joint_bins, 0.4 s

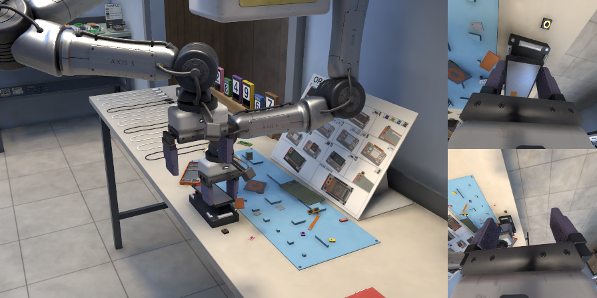R joints 29 69 -61 135 56 -84 63, 300 -299 279, 0 0 -100, 0 -100 0, 94. L joints 13 -5 -99 85 13 -87 -78, 85 -151 60, 1 0 -100, 7 -100 1, 59. Torso joints 603. Base. Camera 1014 -610 645, -82 41 -41, 45 89 0

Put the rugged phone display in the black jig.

128 128 128 128 128 128 128 255 129 125 126 120 131 132 121 153 128 128 128 128
